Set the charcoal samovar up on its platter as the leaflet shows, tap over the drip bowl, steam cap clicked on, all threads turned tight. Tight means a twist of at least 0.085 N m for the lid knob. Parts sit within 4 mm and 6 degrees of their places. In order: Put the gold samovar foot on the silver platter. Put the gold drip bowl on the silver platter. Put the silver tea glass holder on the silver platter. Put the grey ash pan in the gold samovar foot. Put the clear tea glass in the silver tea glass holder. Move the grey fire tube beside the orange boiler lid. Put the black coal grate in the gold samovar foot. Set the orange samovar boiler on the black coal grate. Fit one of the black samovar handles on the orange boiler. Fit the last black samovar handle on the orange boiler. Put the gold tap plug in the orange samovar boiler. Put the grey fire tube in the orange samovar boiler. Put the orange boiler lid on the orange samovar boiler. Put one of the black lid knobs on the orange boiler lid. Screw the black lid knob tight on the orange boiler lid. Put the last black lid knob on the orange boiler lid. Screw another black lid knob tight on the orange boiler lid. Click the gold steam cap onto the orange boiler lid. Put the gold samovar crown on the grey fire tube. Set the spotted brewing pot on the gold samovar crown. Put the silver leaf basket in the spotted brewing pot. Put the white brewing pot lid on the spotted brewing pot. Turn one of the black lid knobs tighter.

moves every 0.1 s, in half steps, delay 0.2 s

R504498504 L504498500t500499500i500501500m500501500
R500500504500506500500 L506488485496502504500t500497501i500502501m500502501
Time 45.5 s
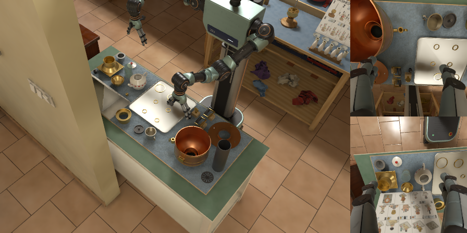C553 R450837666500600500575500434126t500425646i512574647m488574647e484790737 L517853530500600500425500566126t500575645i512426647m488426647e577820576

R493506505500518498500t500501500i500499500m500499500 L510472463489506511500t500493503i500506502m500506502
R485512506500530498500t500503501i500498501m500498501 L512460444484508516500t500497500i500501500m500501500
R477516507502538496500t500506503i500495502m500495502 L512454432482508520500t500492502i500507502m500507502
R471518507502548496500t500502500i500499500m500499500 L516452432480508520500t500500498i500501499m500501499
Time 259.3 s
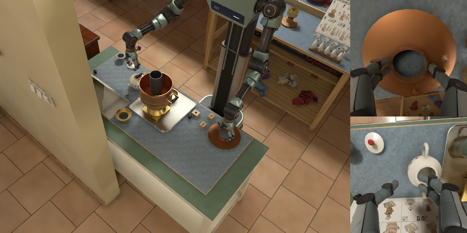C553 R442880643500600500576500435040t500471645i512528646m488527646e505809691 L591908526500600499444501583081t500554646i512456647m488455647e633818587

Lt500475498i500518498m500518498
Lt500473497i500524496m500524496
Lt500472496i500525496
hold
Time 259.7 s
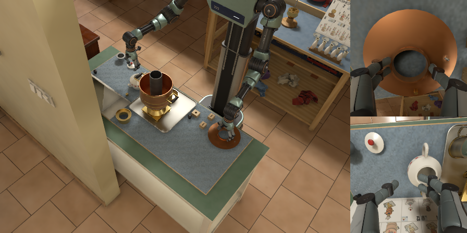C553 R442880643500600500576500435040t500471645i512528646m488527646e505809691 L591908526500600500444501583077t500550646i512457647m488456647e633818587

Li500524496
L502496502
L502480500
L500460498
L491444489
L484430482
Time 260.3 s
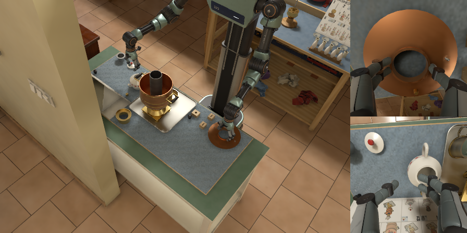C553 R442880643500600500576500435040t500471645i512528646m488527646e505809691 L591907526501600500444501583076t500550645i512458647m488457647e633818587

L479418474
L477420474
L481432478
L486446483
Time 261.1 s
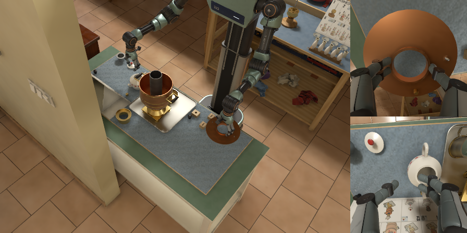C553 R442880643500600500576500435040t500471645i512528646m488527646e505809691 L585882519500600500444501583076t500550645i512458647m488457647e632816583

hold
B498494500
B496483500
B493470500
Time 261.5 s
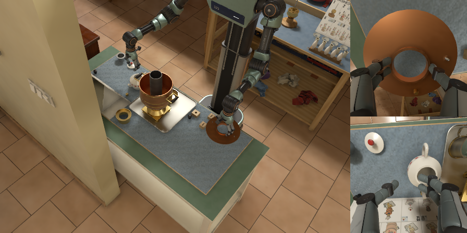C553 R442879643500600500576500435040t500471645i512528646m488527646e504809692 L584882519500600500444500583076t500550645i512458647m488457647e632816583

B491460500
B488449500
B486444501
R500498502 B485439501
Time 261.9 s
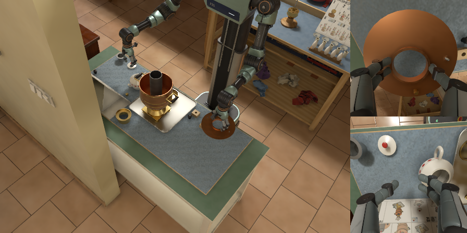C553 R434879654500600501576501435040t500471645i512528646m488527646e498809701 L576882530500600500444500583076t500550645i512458647m488457647e625816593

B485439500
B486441500
B487444501
B488450501
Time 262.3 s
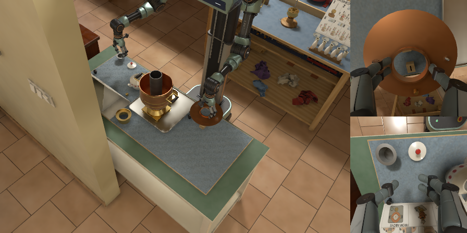C553 R416879680500600500576500435040t500471645i512528646m488527646e478809728 L558882556500600499444501583076t500550645i512458647m488457647e606816620

B490458500
B493468500
B495478500
hold
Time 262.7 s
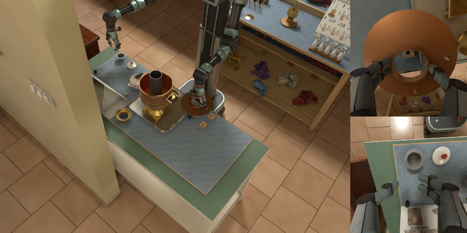C553 R404880695500600500576500435040t500471645i512528646m488527646e466809743 L546882572501600499444501583076t500550645i512458647m488457647e594816635

hold
hold
hold
hold
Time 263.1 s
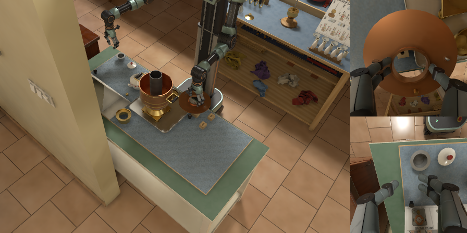C553 R403879696500600500576500435040t500471645i512528646m488527646e465810745 L546882572500600500444500583076t500550645i512458647m488457647e593816637

hold
L499494506
hold
hold
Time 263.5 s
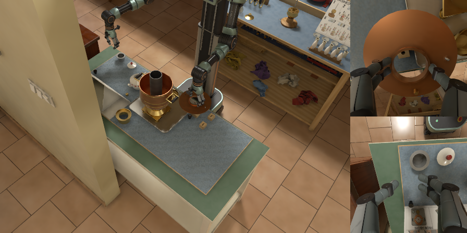C553 R403880697500600500576500435040t500471645i512528646m488527646e465809745 L545882573500600499444501583076t500550645i512458647m488457647e593816637

hold
L504472481
L506446463500498500500
L506426451
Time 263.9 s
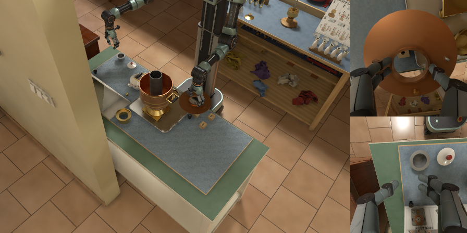C553 R403879696500600500576500435040t500471645i512528646m488527646e465809745 L546880572500600500444500583076t500550645i512458647m488457647e593816636

L508416445500496500500
L508410445498494500500
L508406445498492500500
L504406449498488500500
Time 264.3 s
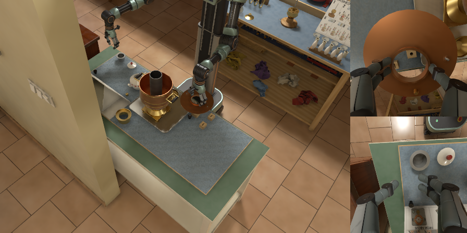C553 R403879696500600500576500435040t500471645i512528646m488527646e465809745 L547864560500600499441501581076t500550645i512458647m488457647e593810626

L495412456498482500500
L471418461496470502500
L448424466494460503500
L435426473494460503500
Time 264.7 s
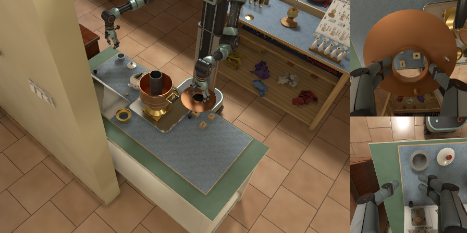C553 R403879696500600500576500435040t500471645i512528646m488527646e465809745 L545845549500600497429502571076t500550645i512458647m488457647e588802616

L427422480494466503500
L425424497496480500500
L425428511
L422436525500508500500
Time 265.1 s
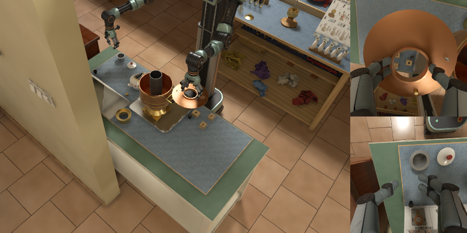C553 R403880696500600500576500435040t500471645i512528646m488527646e465809745 L529830544500600494415503552076t500550645i512458647m488457647e573792612

L418444538502520500500
L417456548504528498500
L416468556506532497500
L419484564506532499500
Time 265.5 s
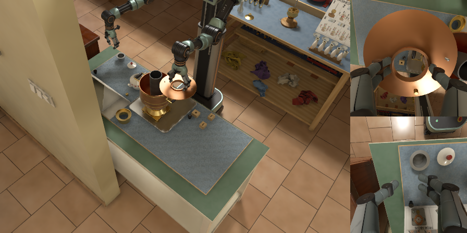C553 R403879696500600500576500435040t500471645i512528646m488527646e465809746 L513819549500600495420503559076t500550645i512458647m488457647e562786612

L421492568504530500500
L429502567502524500500
L437506566502520502500
L448508556502516502500
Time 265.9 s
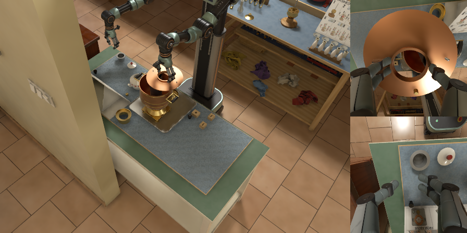C553 R403880697500600500576500435040t500471645i512528646m488527646e465809746 L493817564501600498437502577076t500550645i512458647m488457647e548779620

L464506540502510502500
L484500522
hold
hold
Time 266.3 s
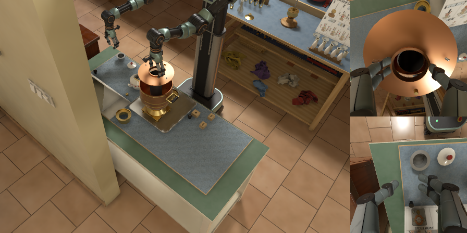C553 R403880697500600500576500435040t500471645i512528646m488527646e465809746 L484819574500600500444500583076t500550645i512458647m488457647e543778625

hold
L504496502
L502498502
L504502502498502500500
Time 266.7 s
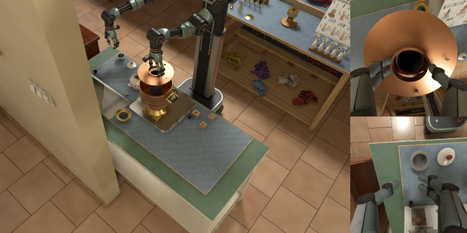C553 R403879696500600500576500435040t500471645i512528646m488527646e465809746 L484819573500600500444500583076t500550645i512458647m488457647e543778625

L506504501
L506508501
L504506502
L506508501
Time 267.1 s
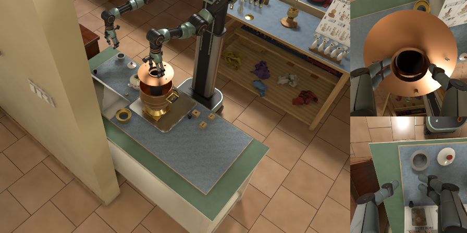C553 R403880697500600500576500435040t500471645i512528646m488527646e465809746 L484821573500600499444501583076t500550645i512458647m488457647e543779626

L504506502
L504506502
L504506502
L504508502
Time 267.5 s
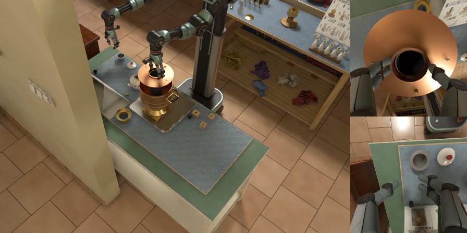C553 R403880697500600500576500435040t500471645i512528646m488527646e465809746 L484824573500600499444501583076t500550645i512458647m488457647e543780626

L504508502
L504506504
L504506502
L504506502
